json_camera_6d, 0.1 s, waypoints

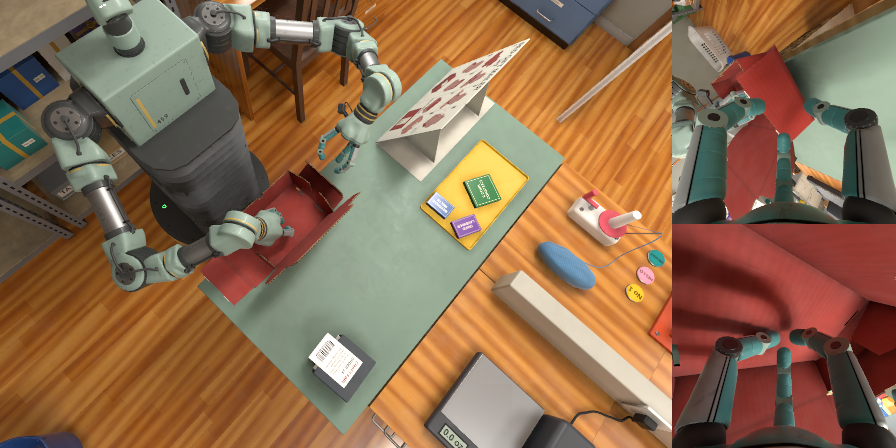R -156 9 1072, 27 -2 96, 71 -67 -21, 14, tips 0 -14 145, 14 8 147, -14 8 146. L -7 -176 1046, -50 66 56, 46 -34 82, 50, tips 0 34 147, 28 -16 146, -28 -16 147. Base. Camera 1919, 10 -29 -95
{"right": {"position": [-0.156, 0.009, 1.072], "rotation": [-0.655, -0.738, 0.165, 0.707, -0.675, -0.211], "gripper": 0.014, "thumb": [0.000, -0.014, 0.145], "index": [0.014, 0.008, 0.147], "middle": [-0.014, 0.008, 0.146]}, "left": {"position": [-0.007, -0.176, 1.046], "rotation": [-0.730, -0.671, 0.131, 0.461, -0.342, 0.819], "gripper": 0.050, "thumb": [0.000, 0.034, 0.147], "index": [0.028, -0.016, 0.146], "middle": [-0.028, -0.016, 0.147]}, "base": [0.000, 0.000, 0.000]}

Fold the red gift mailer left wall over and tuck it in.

{"right": {"position": [-0.156, 0.010, 1.079], "rotation": [-0.654, -0.740, 0.155, 0.710, -0.672, -0.211], "gripper": 0.025, "thumb": [0.000, -0.029, 0.151], "index": [0.014, 0.008, 0.146], "middle": [-0.014, 0.008, 0.146]}, "left": {"position": [0.014, -0.194, 1.062], "rotation": [-0.730, -0.672, 0.129, 0.406, -0.272, 0.872], "gripper": 0.042, "thumb": [0.000, 0.029, 0.147], "index": [0.024, -0.014, 0.146], "middle": [-0.025, -0.014, 0.147]}, "base": [0.000, 0.000, 0.001]}
